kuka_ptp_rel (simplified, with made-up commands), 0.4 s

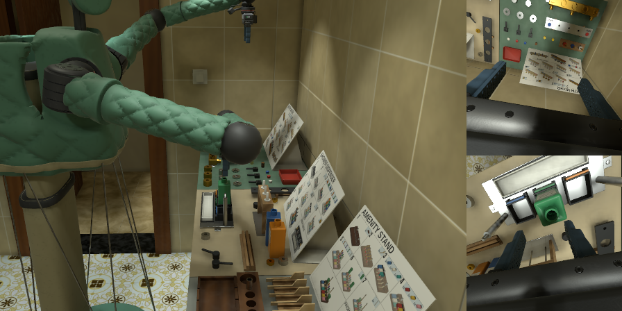R joints 78 22 -100 117 -107 82 -76, 559 93 191, 0 0 -100, 13 99 0, 60. L joints 148 71 -131 96 108 -104 20, 672 620 664, 0 0 -100, 0 100 0, 110. Torso joints 841. Base. Camera 517 -1446 835, 4 93 -35, 100 -4 1

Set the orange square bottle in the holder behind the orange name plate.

R: PTP_REL {A1 0.73, A2 10.83, A3 3.05, A4 0.90, A5 4.12, A6 -0.65, A7 12.46}
R: GRIP(62.8)
L: PTP_REL {A1 -0.02, A2 0.06, A3 -0.02, A4 -0.08, A5 -0.03, A6 0.01, A7 -0.12}
